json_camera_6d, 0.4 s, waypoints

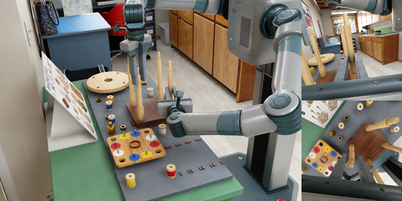R -47 -82 1260, 5 88 48, 63 -40 67, 36. L 81 -42 1325, -6 -48 87, 100 -7 2, 19. Base. Camera 749, -5 -88 -48
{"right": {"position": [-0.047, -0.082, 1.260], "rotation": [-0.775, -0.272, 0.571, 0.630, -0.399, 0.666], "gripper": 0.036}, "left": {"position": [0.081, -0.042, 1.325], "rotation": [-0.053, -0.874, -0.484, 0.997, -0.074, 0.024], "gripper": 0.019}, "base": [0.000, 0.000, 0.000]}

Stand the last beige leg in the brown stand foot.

{"right": {"position": [-0.047, -0.082, 1.260], "rotation": [-0.772, -0.273, 0.574, 0.634, -0.397, 0.664], "gripper": 0.036}, "left": {"position": [0.081, -0.041, 1.327], "rotation": [-0.048, -0.880, -0.472, 0.997, -0.069, 0.027], "gripper": 0.000}, "base": [0.000, 0.000, 0.000]}
